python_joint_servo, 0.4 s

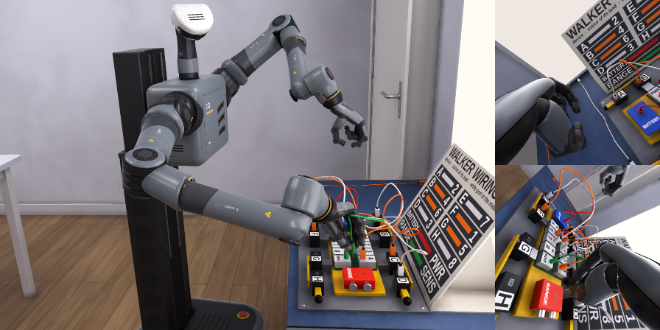R joints 13 79 -25 80 -45 56 71, 565 -380 121, 42 9 -90, 19 96 18, 0, tips 16 39 123, 24 51 124, 6 59 125, -13 50 121. L joints 125 56 -115 124 80 -59 102, 536 39 238, -10 -2 -100, -99 -14 10, 7, tips 17 -30 107, 25 -62 109, 6 -43 75, -13 -40 66. Torso joints 558. Base. Camera 609 -1358 623, -26 92 -30, 97 26 -5
right.servo_j([0.235, 1.374, -0.431, 1.397, -0.793, 0.973, 1.237])
right.gripper.move(0.000)
right.move_thumb(0.016, 0.039, 0.123)
right.move_index(0.024, 0.051, 0.124)
right.move_middle(0.006, 0.059, 0.125)
right.move_ring(-0.013, 0.050, 0.121)
left.servo_j([2.186, 0.982, -2.000, 2.169, 1.397, -1.035, 1.779])
left.gripper.move(0.007)
left.move_thumb(0.017, -0.030, 0.107)
left.move_index(0.025, -0.062, 0.109)
left.move_middle(0.006, -0.043, 0.075)
left.move_ring(-0.013, -0.040, 0.066)
torso.move(0.558)
base.move(0.000, 0.000, 0.000)

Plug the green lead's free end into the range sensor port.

right.servo_j([0.342, 1.275, -0.512, 1.280, -0.845, 0.981, 1.218])
right.move_thumb(0.021, 0.067, 0.110)
right.move_index(0.023, 0.038, 0.118)
right.move_middle(0.006, 0.042, 0.116)
left.servo_j([2.013, 0.856, -2.104, 2.138, 1.122, -0.961, 1.998])
left.move_thumb(0.017, -0.030, 0.108)
left.move_middle(0.006, -0.044, 0.074)
left.move_ring(-0.013, -0.041, 0.067)
torso.move(0.557)
